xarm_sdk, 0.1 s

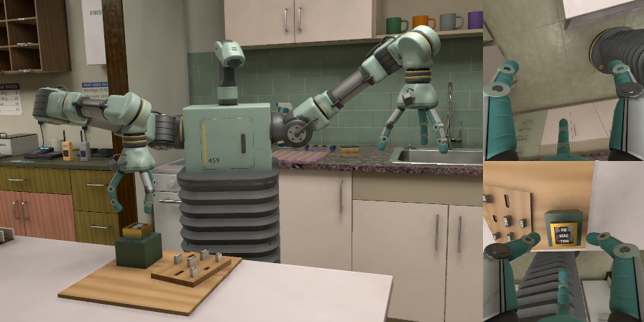R 423 -200 157, 2 0 -100, -75 -66 -1, 81, tips 0 -49 147, 42 24 147, -42 24 147. L 396 494 290, 0 0 -100, 0 -100 0, 142, tips 0 82 147, 71 -41 147, -71 -41 147. Camera 1620 144 463, -98 -7 -16, -6 100 -3
right.set_servo_cartesian([423.2, -200.5, 157.0, -179.2, -0.9, -49.0])
right.set_gripper_position(485)
right.move_thumb(0.0, -48.9, 146.6)
right.move_index(41.8, 24.2, 146.5)
right.move_middle(-42.1, 24.1, 146.5)
left.set_servo_cartesian([395.6, 494.0, 289.7, 179.9, 0.1, 0.0])
left.set_gripper_position(850)
left.move_thumb(0.0, 82.0, 146.6)
left.move_index(71.1, -41.0, 146.5)
left.move_middle(-71.1, -41.0, 146.5)

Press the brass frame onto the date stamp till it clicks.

right.set_servo_cartesian([431.3, -203.1, 182.0, -179.3, -0.9, -48.9])
right.set_gripper_position(486)
right.move_thumb(0.0, -48.9, 146.2)
right.move_index(42.0, 24.2, 146.4)
right.move_middle(-42.5, 24.2, 146.6)
left.set_servo_cartesian([395.7, 493.9, 289.7, 179.9, 0.1, 0.0])
